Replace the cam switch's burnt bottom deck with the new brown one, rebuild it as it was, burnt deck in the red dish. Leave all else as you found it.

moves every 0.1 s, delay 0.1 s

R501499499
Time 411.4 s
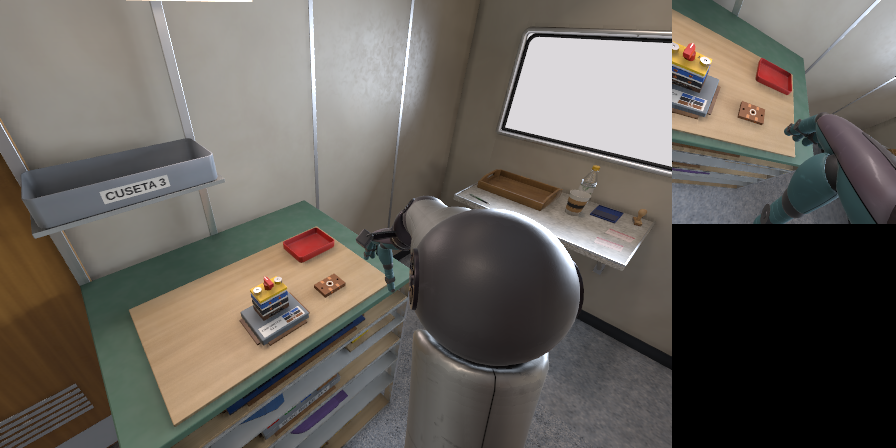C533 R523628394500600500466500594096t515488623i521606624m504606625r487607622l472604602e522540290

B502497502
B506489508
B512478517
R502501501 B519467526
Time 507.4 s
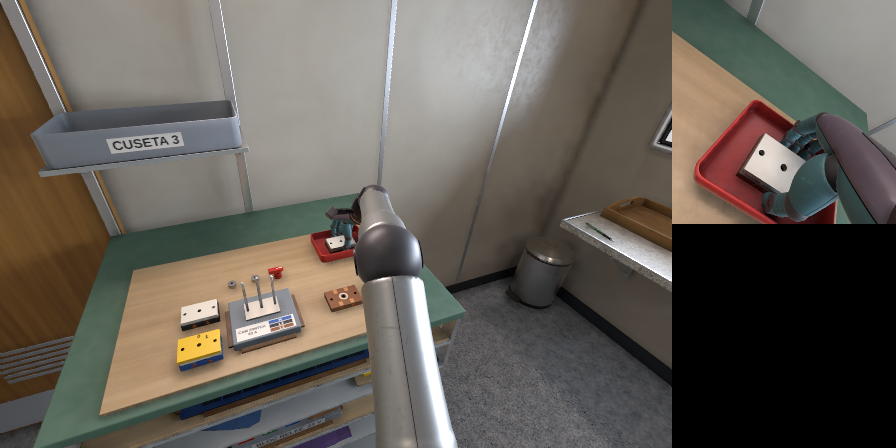C533 R502651451490600498460498591054t515511625i521580626m504579626r488578622l472575610e517577342

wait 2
Rt500507499i500496499m500497499r500499500
Rt501500500i500501500m500500501r500499500
Rt500498500i500502500m500502500r500502500l500502500
Rt500496500i500505500m500505500r500505500l500505500
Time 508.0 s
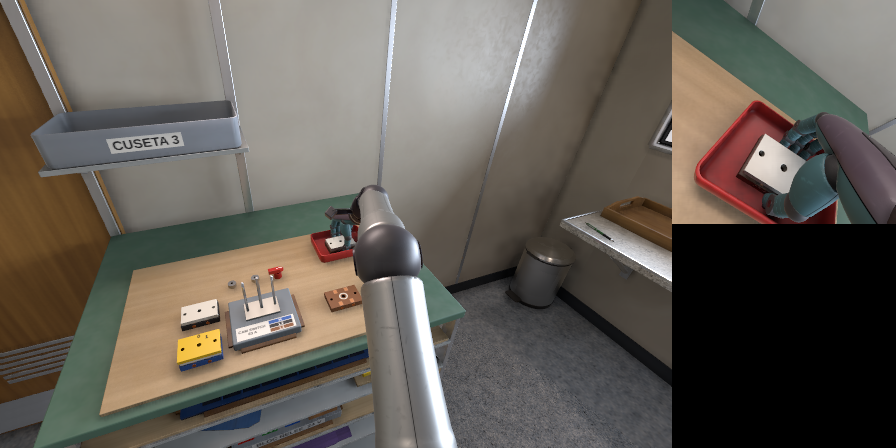C533 R501651451490600498460498591056t515509624i521580626m504579626r488578622l472575610e516578342

Rt500496500i500505500m500506500r500506500l500506500
hold
Rt500499500
Rm500502500
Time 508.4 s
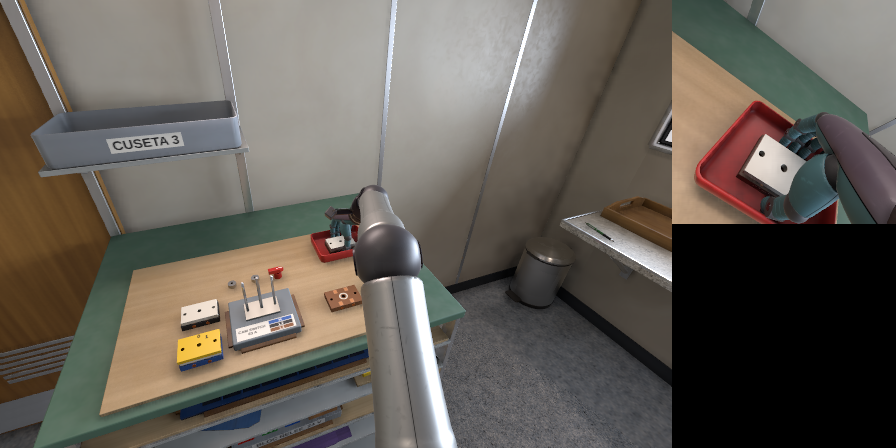C533 R501651451490600498460498591064t515506624i521585626m504584626r488584622l472581610e516578342

Rm500502500
hold
R501497499500499499500
R501492499499499498500
R501489499
Rt500501500i500501500m500501500r500502500l500507500
hold
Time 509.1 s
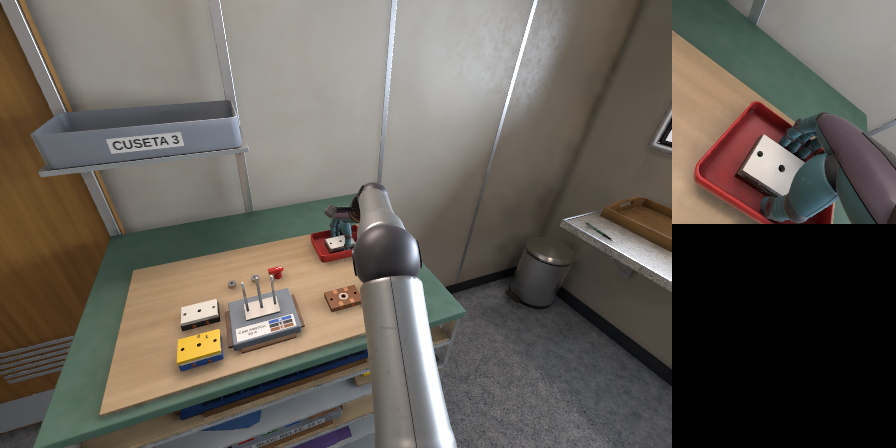C533 R502649451492600498459499591065t514506624i521585626m504586626r488584622l472581610e516578342

Rm500500499
hold
hold
Rt500512500i500489500m500488500r500488500l500490500
hold
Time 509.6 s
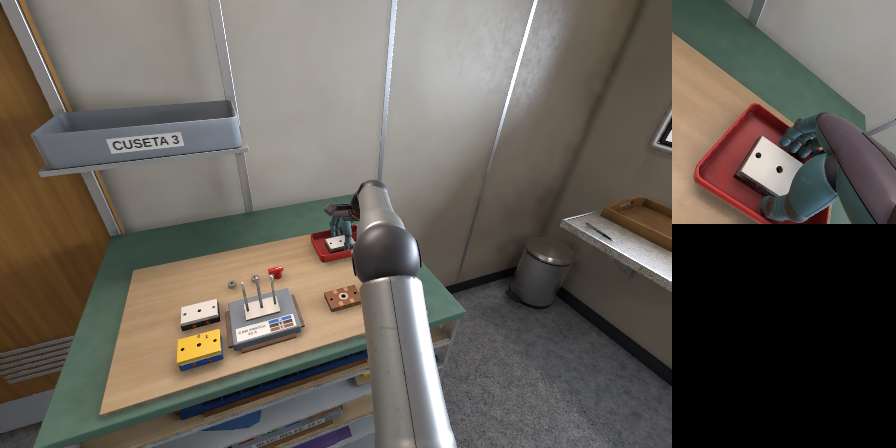C533 R502648451492600497459499591064t515507624i521586626m504586625r488586622l472588610e516577342

Rt500511500i500489500m500488501r500488499l500491499
Rt501500500i500500499m500501500r500497499
Rt501506499i499499499m500501499
Rt501510499i499498499
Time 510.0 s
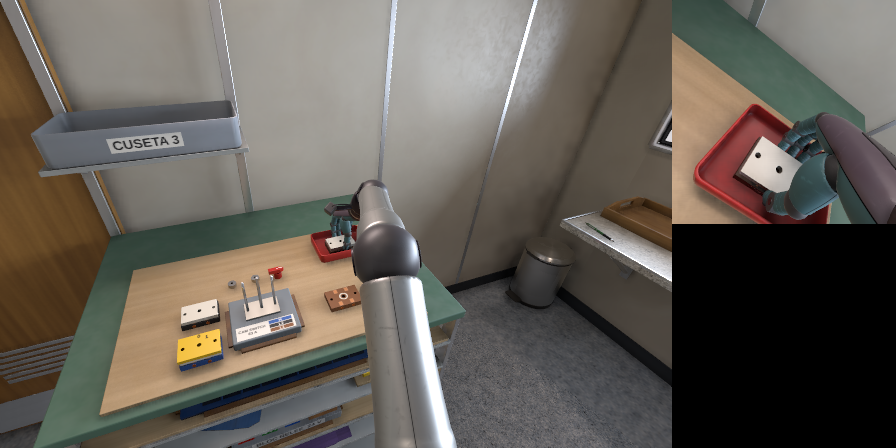C533 R502648451492600497459499591050t515512625i521578625m504577626r488575621l472577609e516577342

Rt500512498i500494499m500497499l500498500
Rt500512499i500493500m500495500
Rt499513498i500492499r500499500l500498500
Ri500492499l500498500
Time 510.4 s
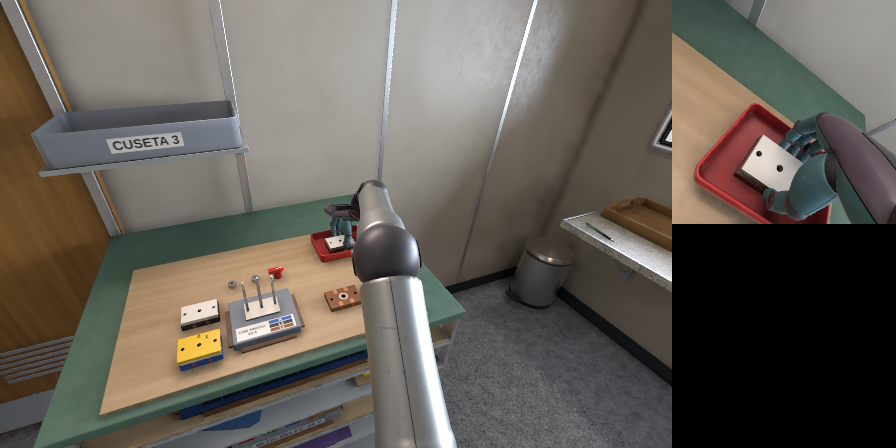C533 R502648451492600497459499591048t515515624i521578625m504578625r488576621l472575609e516577342

Rt499513498i500492499
hold
R501499499
R501496499
R501491499
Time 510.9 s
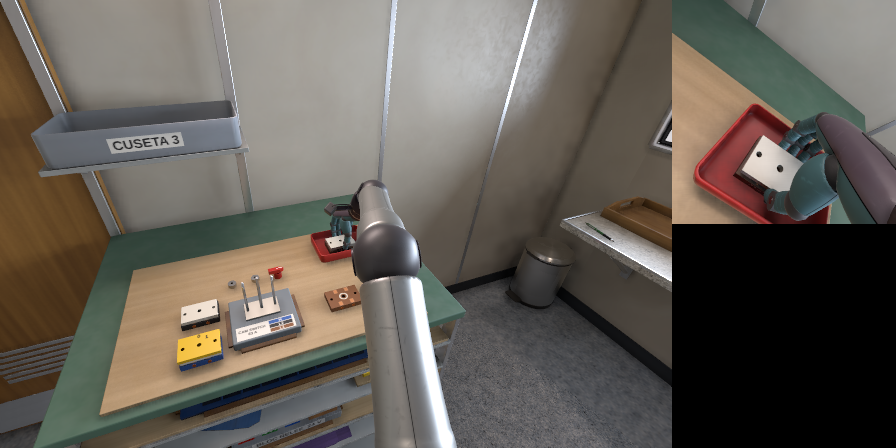C533 R502648451492600497459499591048t514515624i521578625m504577625r488576622l472574609e516577342

R500487499
R500484498
R500484494
R501484487
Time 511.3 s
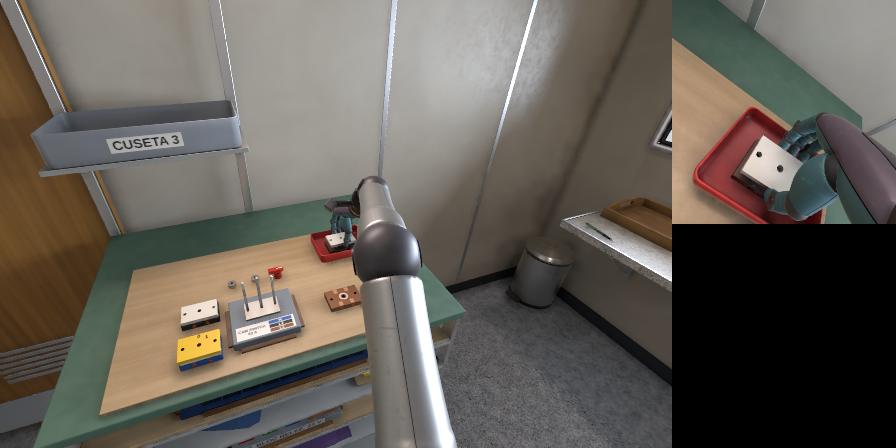C533 R502645451492600497459499591048t514515624i521578625m504577625r488576622l472574609e516576341

R501487474
R501489462
R501492450500501500500
R502492443e497457457
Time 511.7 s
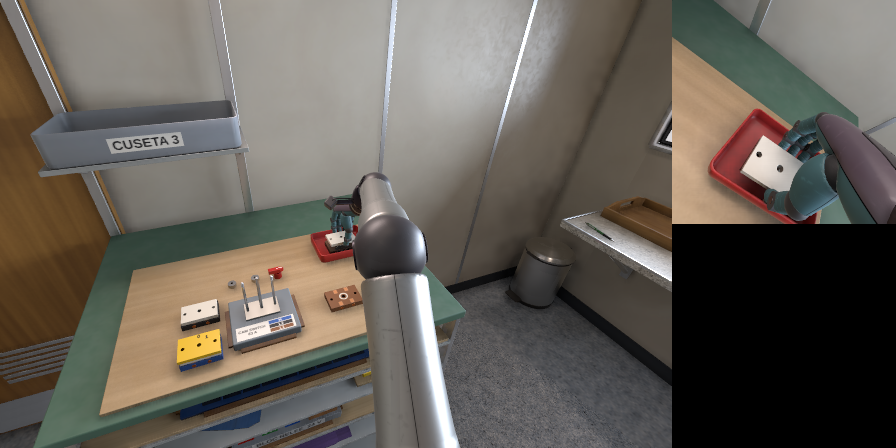C533 R502641444492600497459499591048t514515624i521578625m504577625r488576622l472574609e516568335

R502494439
R502495438
R502499438
R502502439
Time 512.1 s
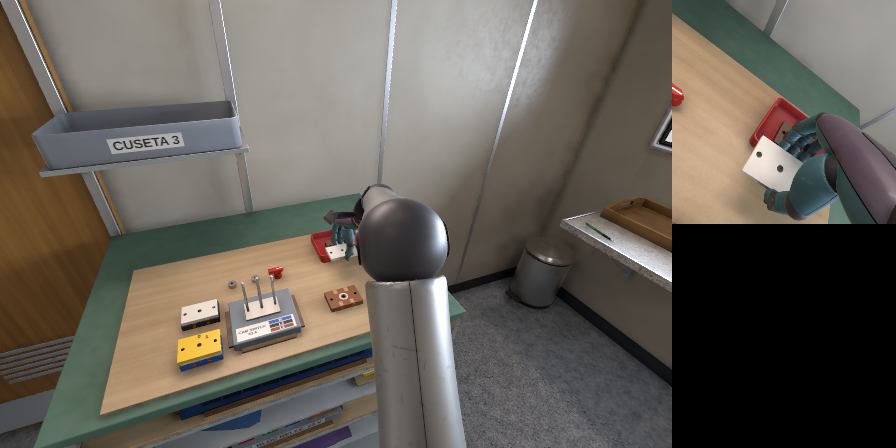C533 R502639425492600498460499592048t514515624i521578625m504577625r488576622l472573609e516554320

R503505442
R502506448
R502506457
R502505467
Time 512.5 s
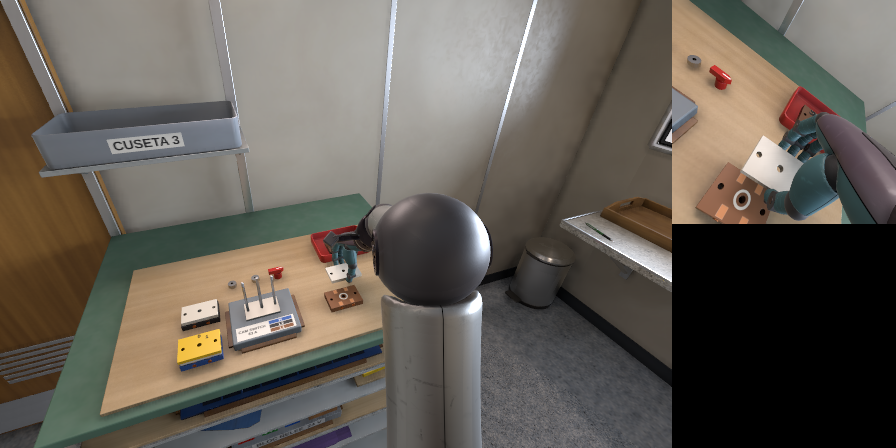C533 R503640405492600498460499592048t514515624i521578625m504577625r488576622l472573609e518545306

R501503480
R501501490
Rt501513498m500495498
hold
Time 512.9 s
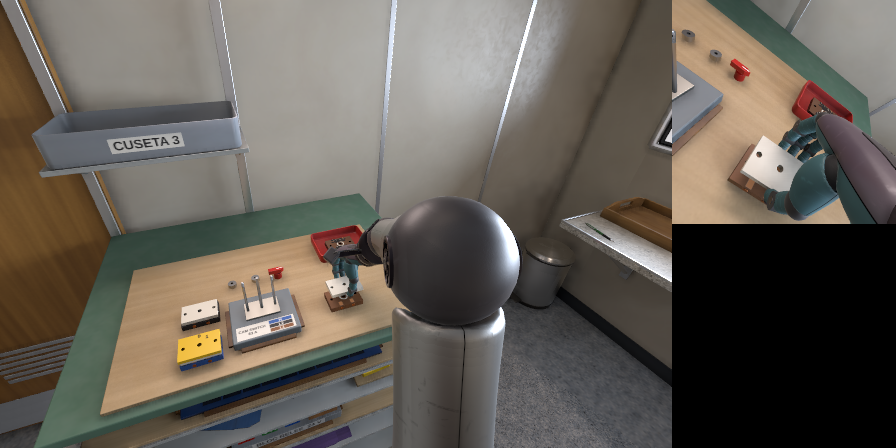C533 R503642397492600498460499592048t514515624i521578625m504577625r488576622l472573609e519543300

hold
hold
R500508500
R499517500500500501500
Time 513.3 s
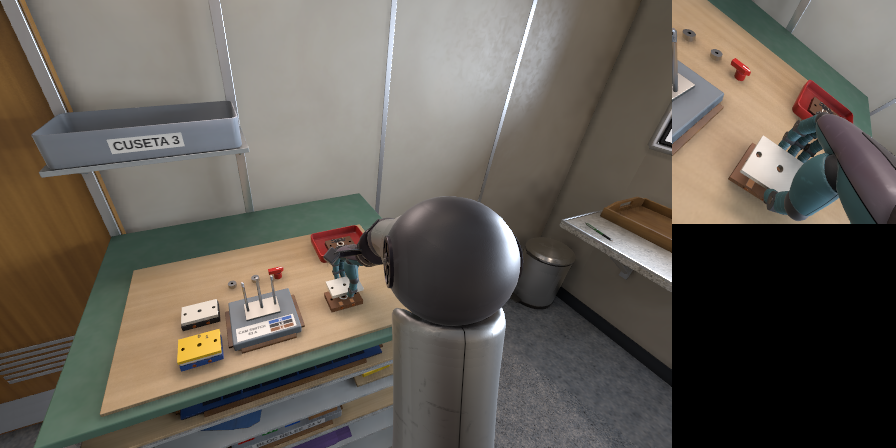C533 R503642396492600497460499591048t515515624i521578625m504577625r488576622l472573609e519543300

R499523500499499501500
R499521500
R500513499
hold
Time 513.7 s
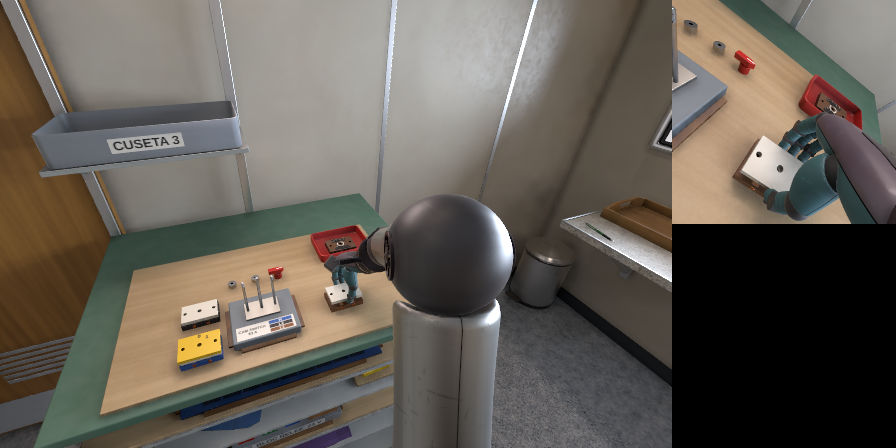C533 R503648397491600496459500591048t515515624i521578625m504577625r488576622l472573609e520544304

hold
hold
Rt500510499i500494500m500497500
Rt500503500i500498500m500499500r500499500
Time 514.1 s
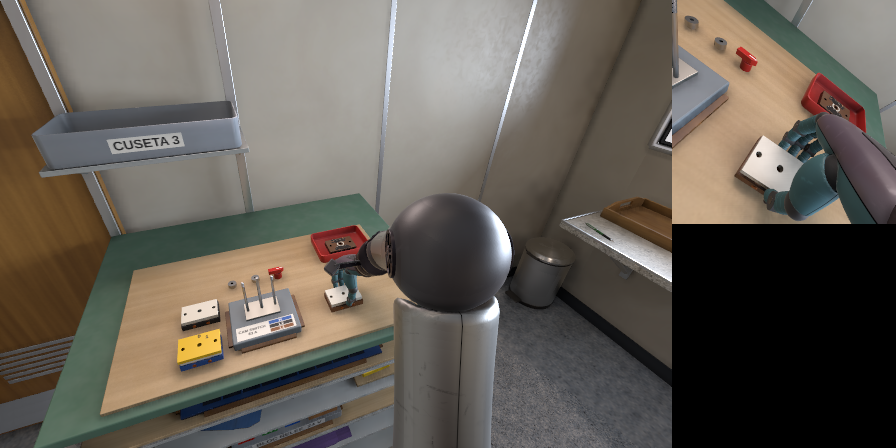C533 R502649397491600497459499591048t515515624i521578625m504577624r488576622l472573609e521545305

Rt500499500i500501500m500501500r500501500l500501500
Rt500497500i500503500m500503500r500504500l500504500
Rt500495500i500505500m500506500r500506500l500506500
Rt500490500i500510500m500512501r500512500l501514500
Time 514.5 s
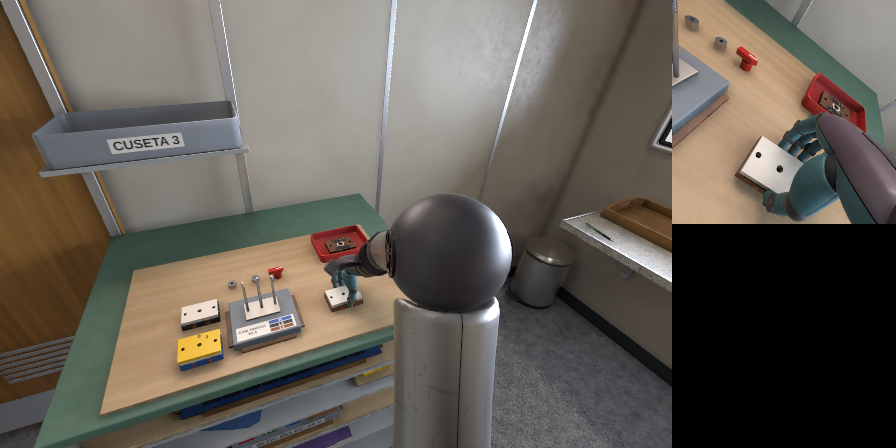C533 R502650397491600497459499591052t515512624i521580625m504579624r488578622l472576609e521545305

Rt500493500i500508500m500510501
Rm500505501r500506500
hold
Rt501500500m500499500l500501500
hold
Rl500502500
R500500500
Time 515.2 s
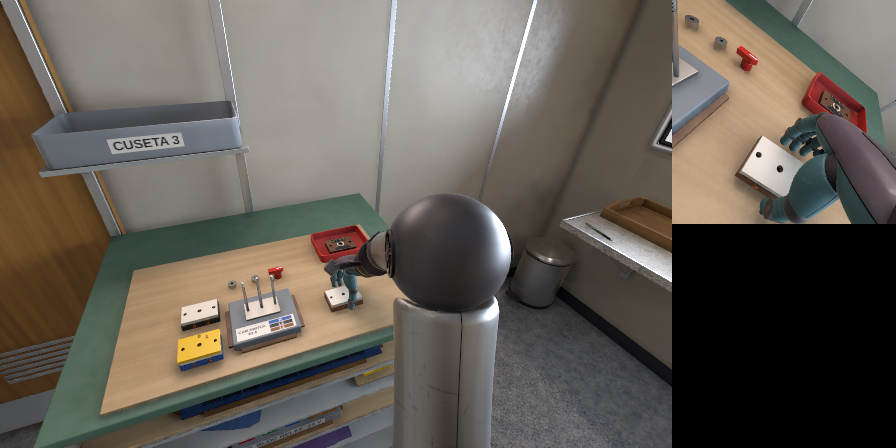C533 R502650397491600496459500591069t515505624i521588626m504588625r487589622l473590609e521545305

R500504500
R500509500501501500500
R501509500
hold
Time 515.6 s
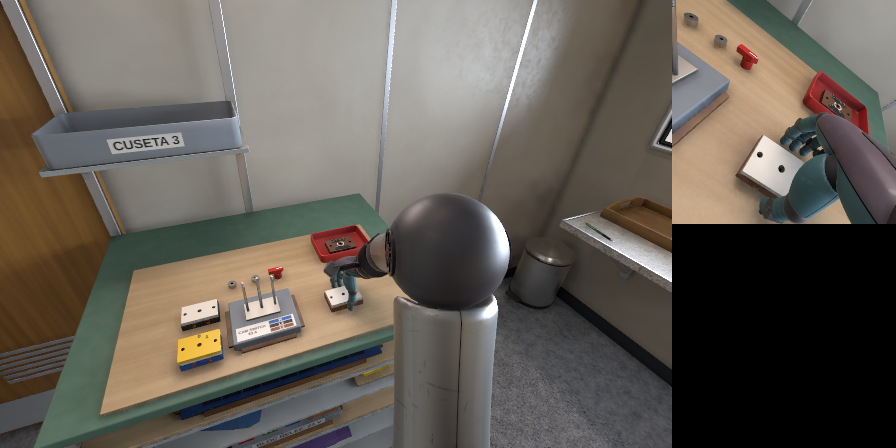C533 R502651397491600497459499591069t515505624i521588626m504588625r487589622l473589609e521545305

hold
hold
Rt500507500i500495500m500494500r500494500l499497500
Rt500513500i500489500m500488500r500488500l499490500
Ri500489500r500488500
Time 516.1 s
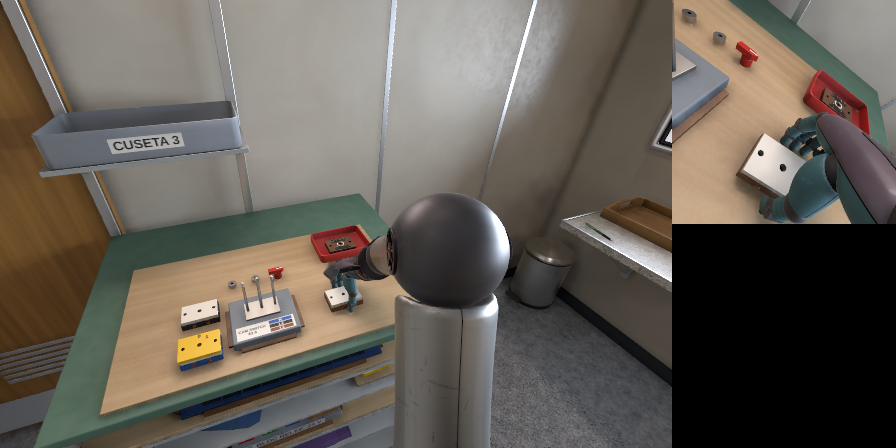C533 R502652397491600498460499592067t515506624i521588626m504588625r488588622l473588610e521545306

Rt500501500i500501500m500501500r500497500l500497499
Rt500504500i500501500m500503500
Rt500510499i500498499m500502499
Rt500512499i500495500m500499500r500498500
hold
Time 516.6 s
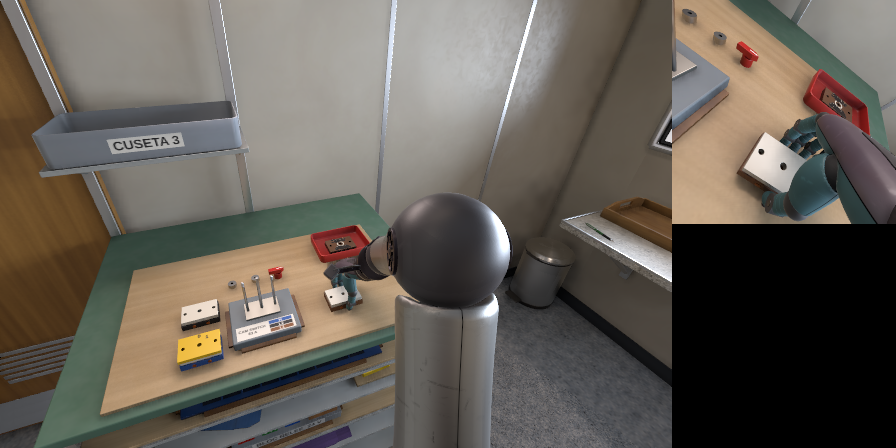C533 R502652397491600497460499591055t515513624i521583625m504583625r487581622l473581610e521545306

Rt500513499i500491500m500494500l500497500
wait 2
Rm500496499
hold
R500498499
R500495499
R500491499
R500487499
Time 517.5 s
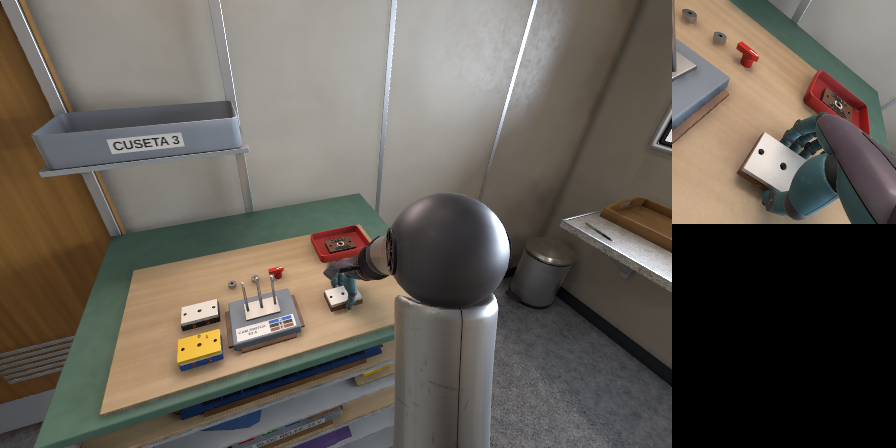C533 R502652397491600497460499591054t515513625i521582626m504581625r487580622l472579610e521545306

R499483499
R496478498
R489470497
R480461494
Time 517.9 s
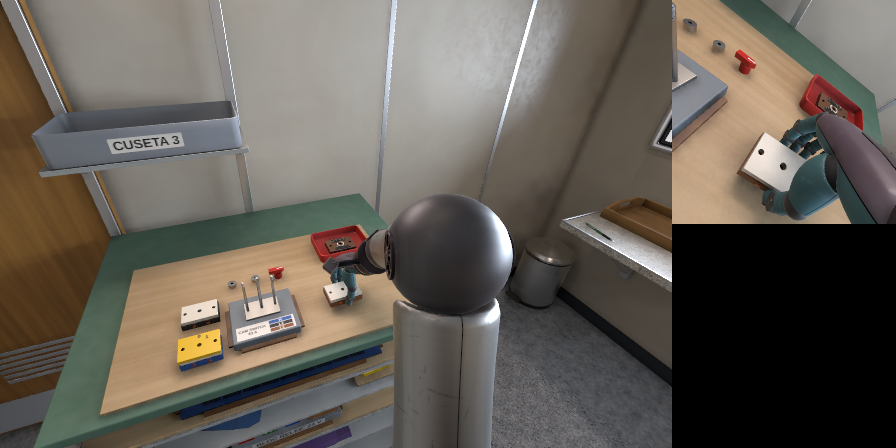C533 R502647397491600497460499592054t515513625i521582626m504581625r487580622l472579610e520544303

R472453492
R466447490
R461446489
R457449488
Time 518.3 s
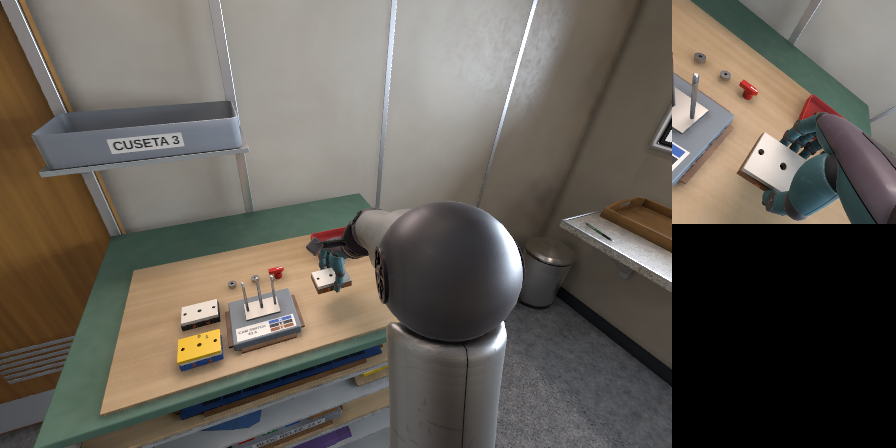C533 R493633395491600497460499591054t515513625i521582626m504581625r487580622l472579610e517541294

R450460487
R443476485
R439491484
R439501484
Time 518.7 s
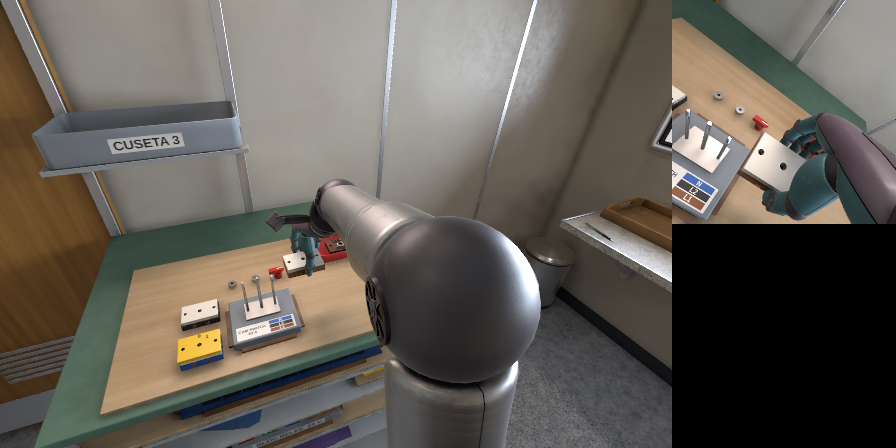C533 R477619391492600497460499591054t515513625i521582626m504581625r487580622l472579610e515539287

R446505485
R456506487
R471504491
R485502495
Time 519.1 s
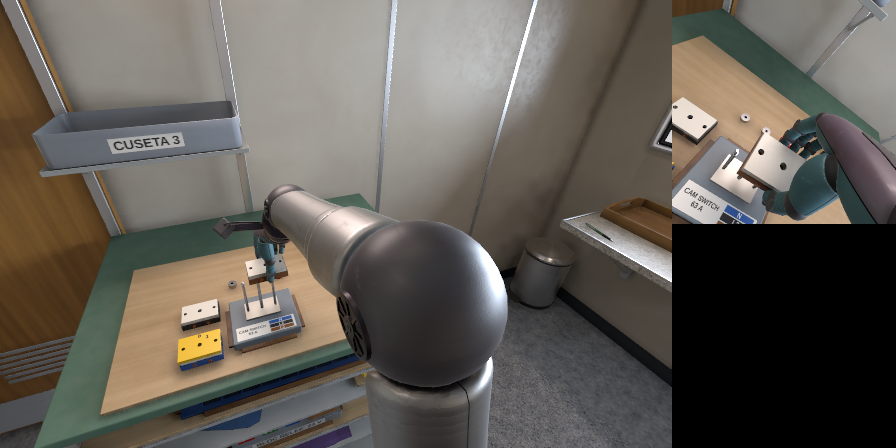C533 R456620386492600497460499591054t515513625i521582626m504581625r487580622l472579610e509540287

hold
R500499499
hold
hold
hold
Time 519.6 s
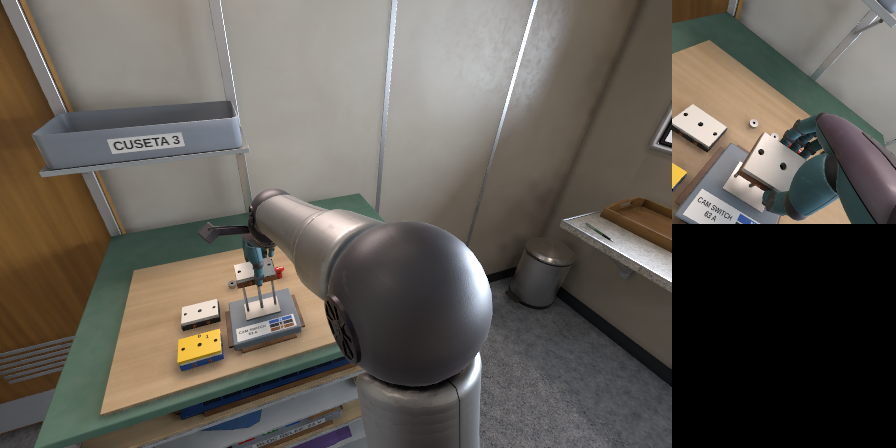C533 R454620385491600497460499591054t515513625i521582626m504581625r487580622l472579610e509540287

hold
R502499500
R503499500
hold
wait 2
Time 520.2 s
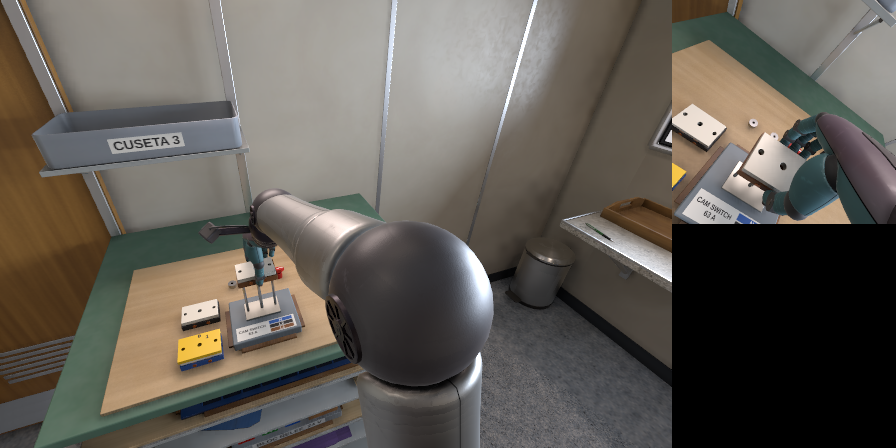C533 R454620385491600497460499591054t515513625i521582626m504581625r487580622l472579610e509540287

hold
R501500499497500502500
R502501499494500504500
R502504499t501514498i499492499r500497499
R502505499
R501506499
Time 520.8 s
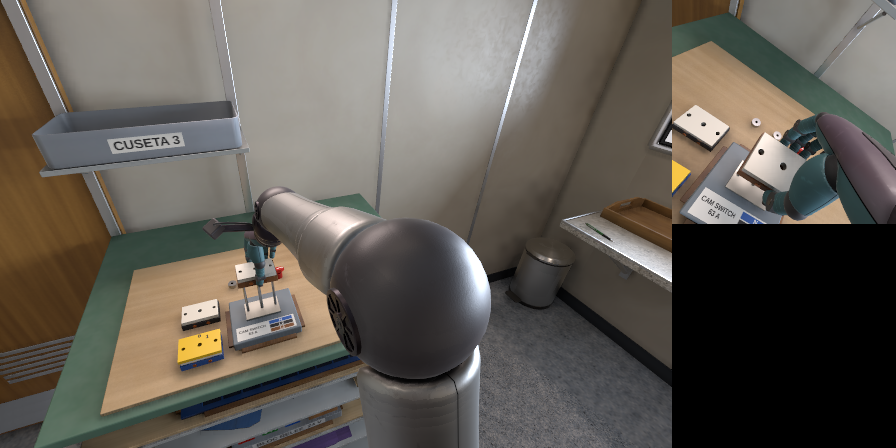C533 R454621385488599493460502592054t515513625i521582626m504581625r487580622l472579610e509541288

R502506499e495501501
R502506500
R502506500
R501505500
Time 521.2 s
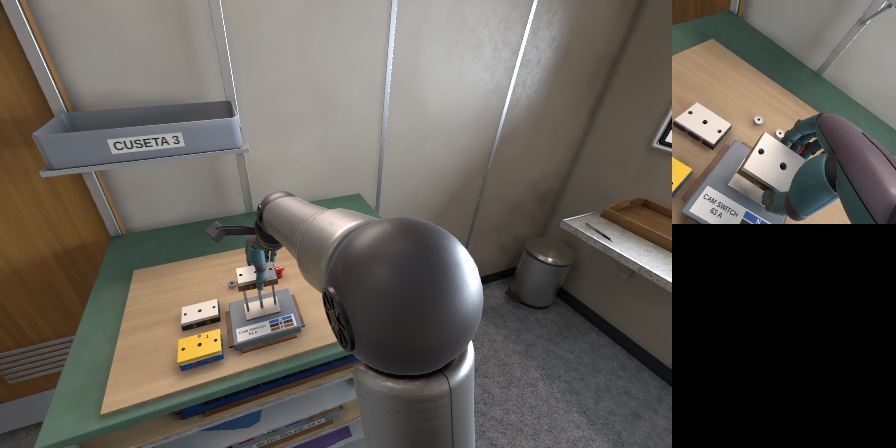C533 R454624385488599492460502591054t516513624i521582625m504581625r487579621l472579610e508541289

R501506499
R501506499
R501506499
hold
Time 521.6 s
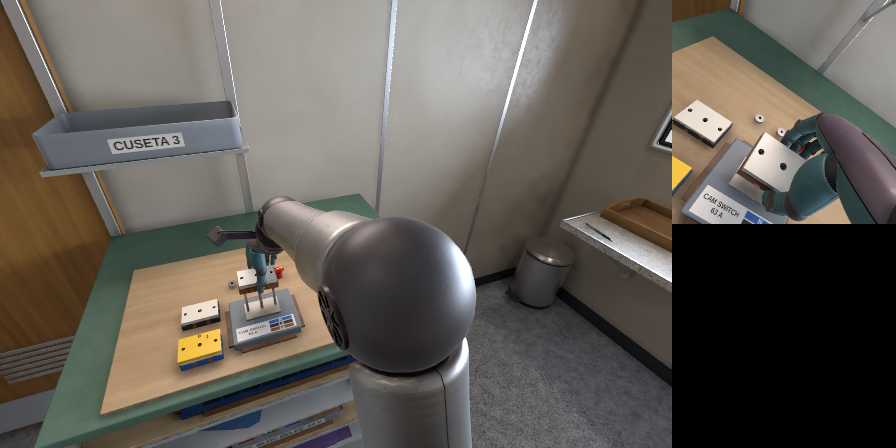C533 R454626385488599492460502591054t516513624i521582625m504581625r487579621l472579610e508541290

hold
R501500500
hold
hold
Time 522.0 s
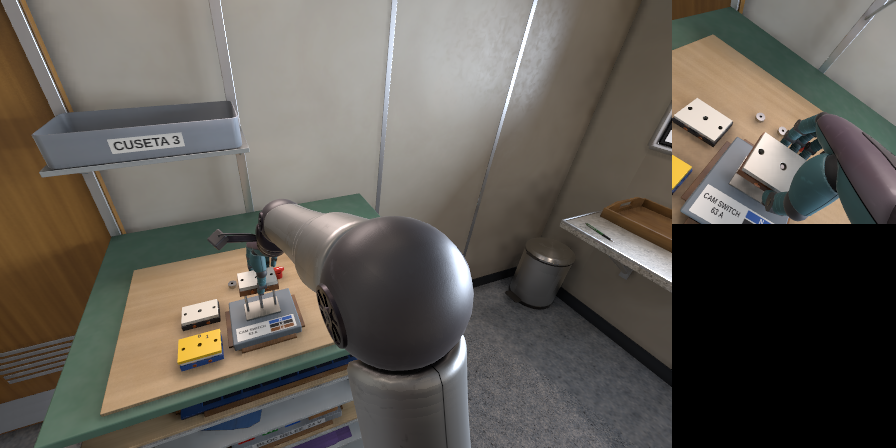C533 R454627385488599492460502591054t516513624i521582625m504581625r487579621l472579610e507541290

hold
R502506499
R502514499
R501524499501500499500
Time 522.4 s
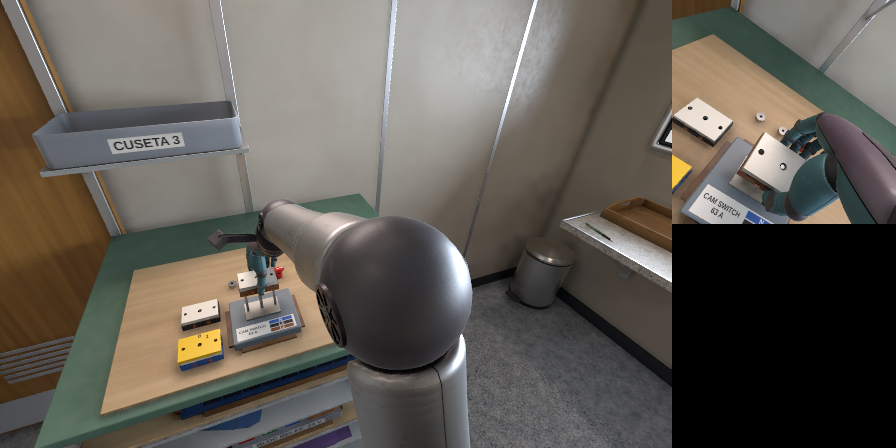C533 R454628385488599492459502591054t516513624i521582625m504581625r487579621l472579610e507542291

R501529499503500499500t499514498m500497500
R501532498504500499500
R501532498504501499500
R501527498503501499500
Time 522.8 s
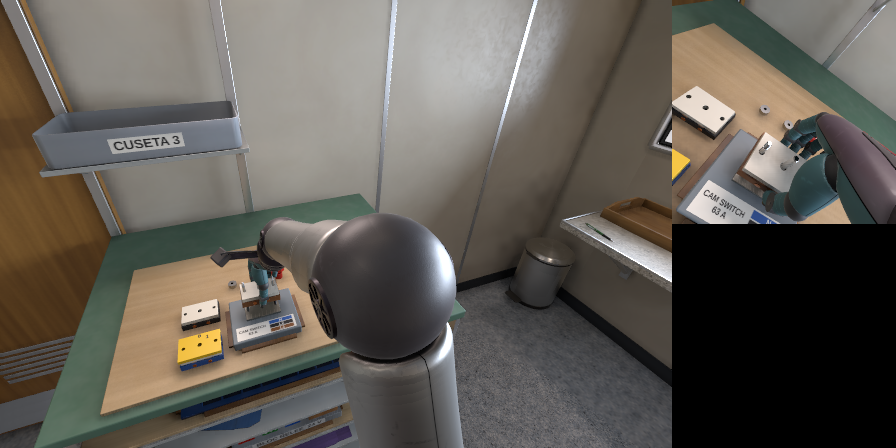C533 R454637385489599494459501591054t515513624i521581625m504581625r487579621l472579610e506542293

R501521498503500499500
R501512499
hold
hold
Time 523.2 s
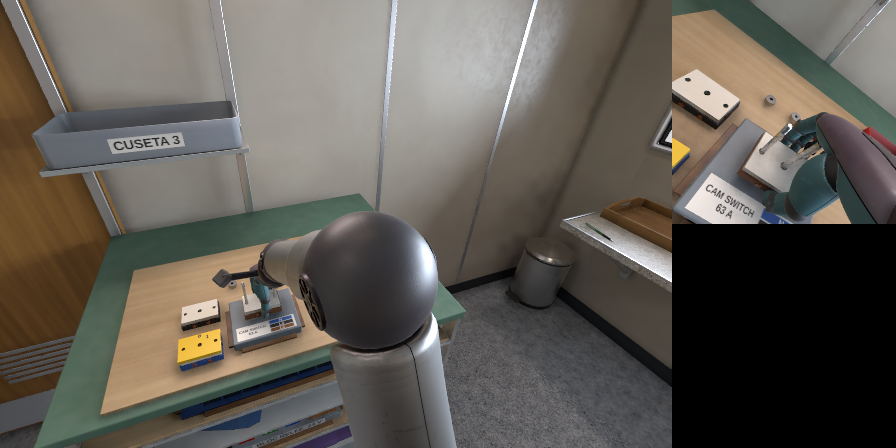C533 R454645384490600498460498591054t515513624i521581625m504581625r487579621l472579610e504544296

hold
R501500499t500507500i500497500m500498500r500499500
Rt500500501i500499500m500499500r500499500
Rt500498500i500502500m500502500r500502500l500502500
Rt500496500i500504500m500505500r500504500l500505500
Rt500492499i500509500m500509500r500511500l500511499
Ri500507500m500507500r500509500
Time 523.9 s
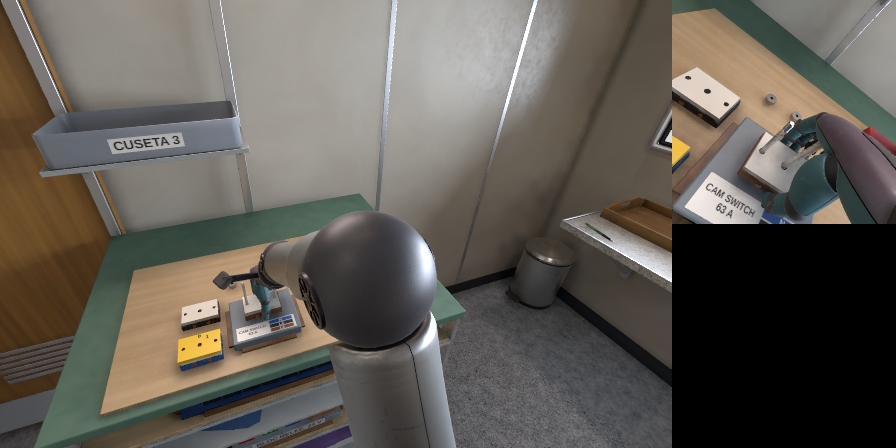C533 R454645384490600498460498591058t515510625i521584625m504583625r487581621l472581610e504544296

Rt500496500i500503500l500507499
hold
hold
hold
R501493499
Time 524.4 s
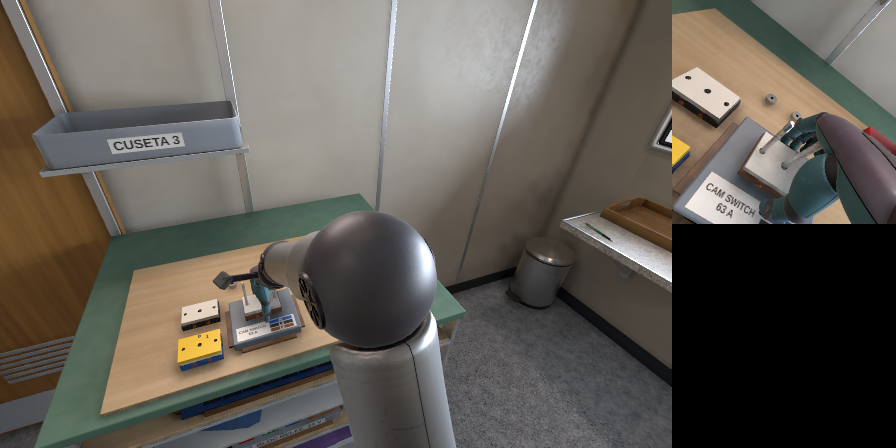C533 R454645384490600498460498591071t515504624i521589626m504590625r487590621l472591609e504544296

R501482499
R495474498
R485474494
R470481489
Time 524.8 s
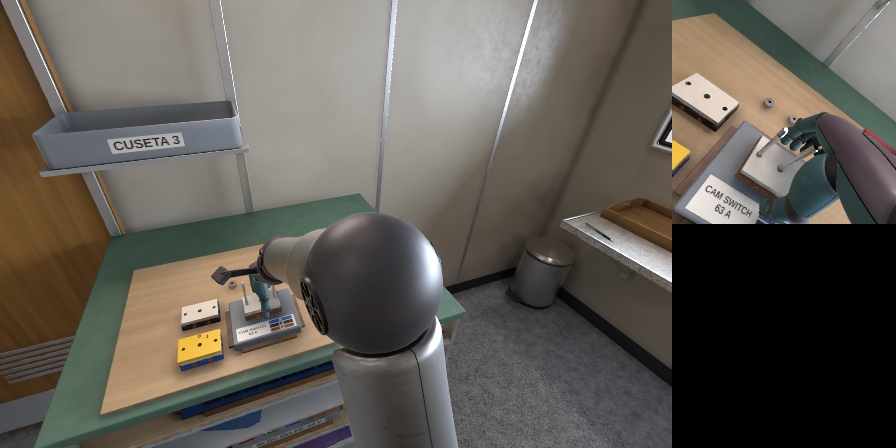C533 R454641384490600498460498591071t515504624i521589626m504590625r487590621l472591609e504543293

R457488486499500499500
R448494485
R444498486
R445504492500500499500
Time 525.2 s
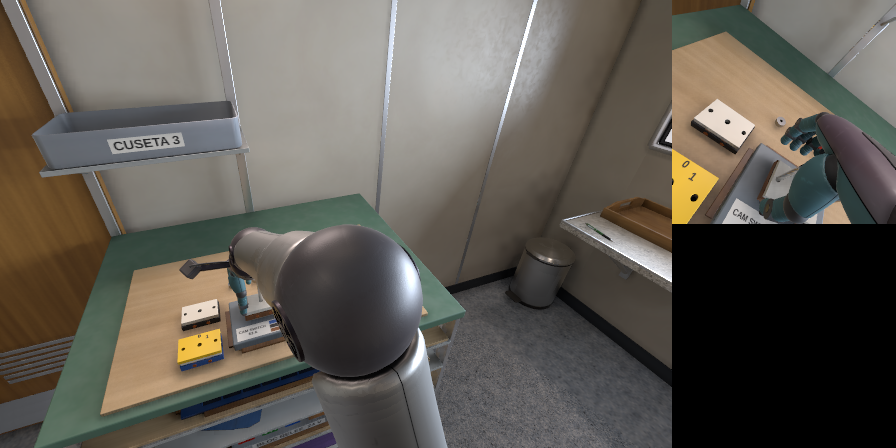C533 R441636381491600497460499591071t515504624i521589626m504590625r487590621l472591609e498543290

R449511503
R457516511
R467516515
R479511512
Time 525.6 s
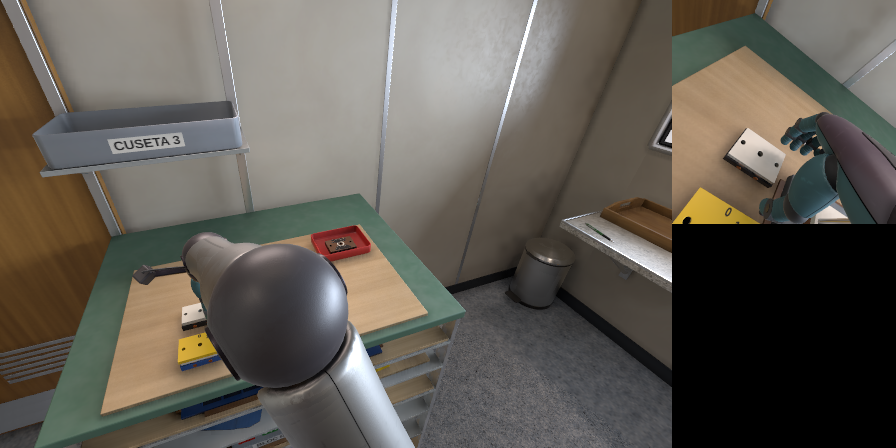C533 R423639380492600497460500591071t515504624i521589626m504590625r487590621l472591609e486549292

R490506507
R497502502
hold
hold
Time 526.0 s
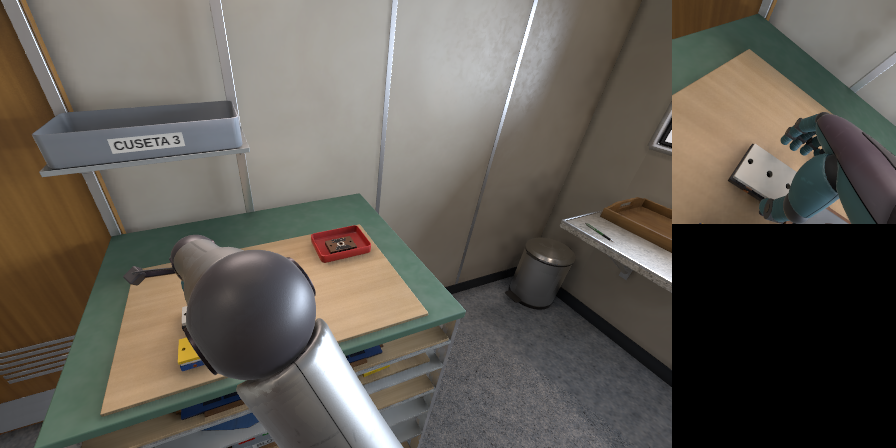C533 R418642383492600497460500591071t515504624i521589626m504590625r487590621l472591609e482553295

hold
R501510500
R501521499
R501528499
R501526499
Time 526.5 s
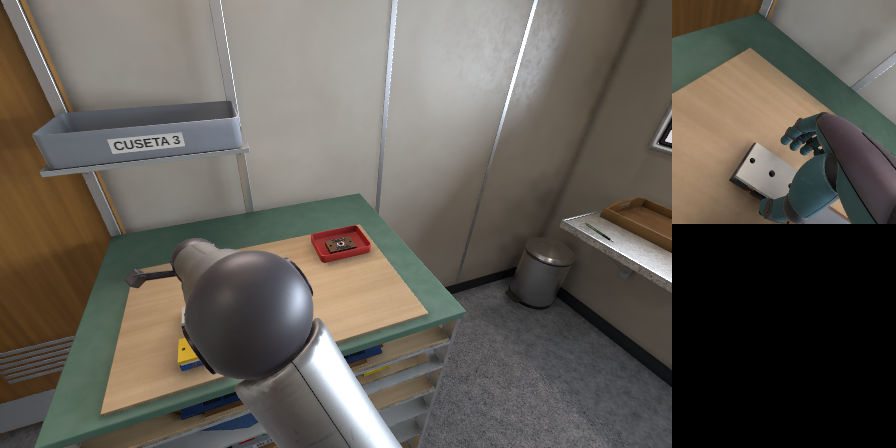C533 R417645384492600497460499591071t515504624i521589626m504590625r487590621l472591609e480553296

R502516499
hold
hold
hold
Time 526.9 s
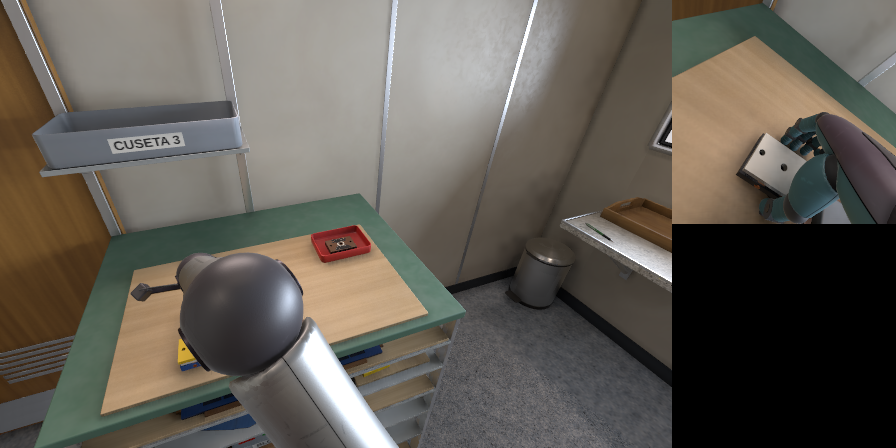C533 R417652383492600497459499591071t515504624i521589626m504590625r487590621l472591609e479555298

Rt500513500i500489500m500488500r500487500l500487501
hold
Rt500512500i500489500m500488500r500488500l500489500
Rt500500499i500501500m500502500r500499500l500501499
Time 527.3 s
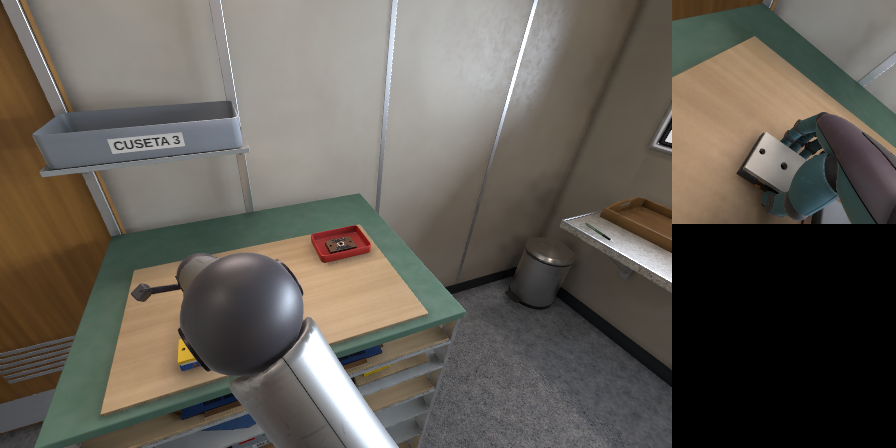C533 R418652383492600497459499591055t515512625i521582626m504581625r487580621l472579610e479555298

R501500499t500506500i500498500m500503500r501500500
Rt500511499i500496499m500502499r501500500
Rt500513499i500494499m500500499
Rt500514498i500492499m500496499l500498500
Ri500491499m500496500l500497500
Rm500496500r500498500
R501499500t501513499
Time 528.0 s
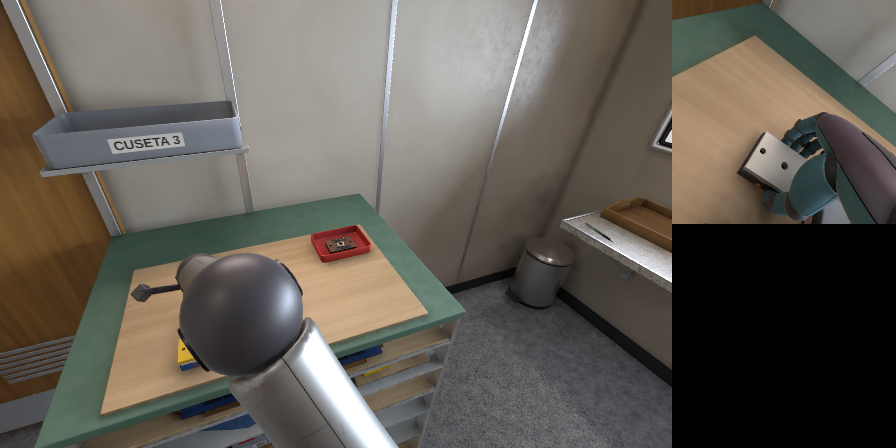C533 R417652383492600497460499591054t515513624i521582625m504581625r488580622l472579609e478555298

Ri500492500
R501498500
R501494500
R501488500
R501479499
R501473499
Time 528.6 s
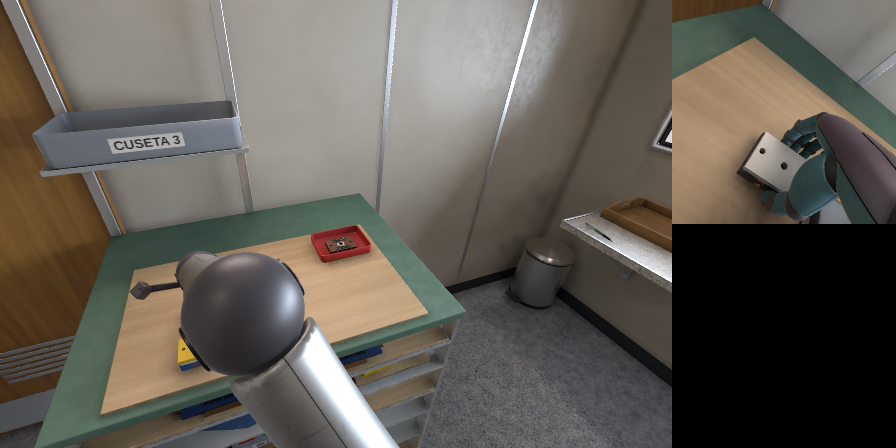C533 R418650383492600497460500591054t515513624i521582626m504581625r488580622l472578609e479555298

R501472499
R501474500
R503475500
R505471500
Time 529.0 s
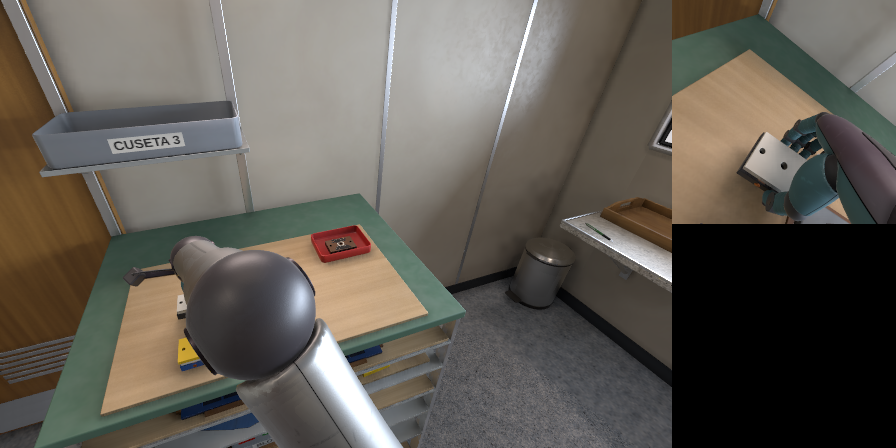C533 R417642383492600497460499591054t515513624i521582626m504581625r488580622l472578609e481553295

R509462500
R514453500
R524447500
R535448501
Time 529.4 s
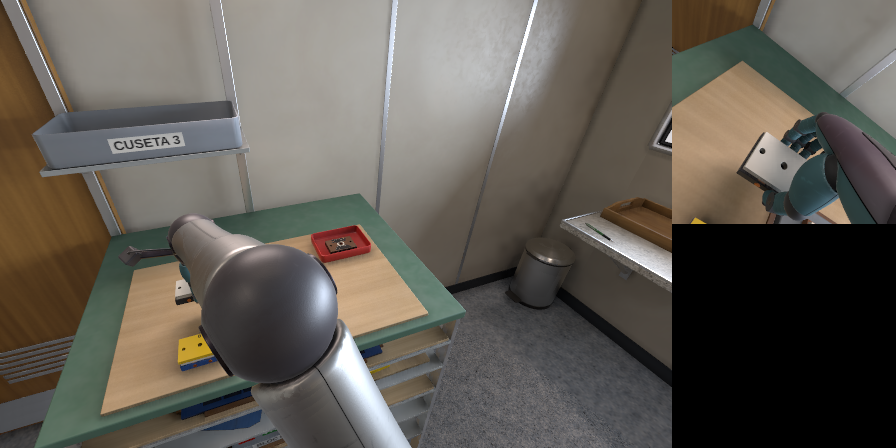C533 R420629383492600497459499591054t515513624i521582626m504581625r488580622l472578609e486549293

R549464501
R559482502
R563498502
R560504502
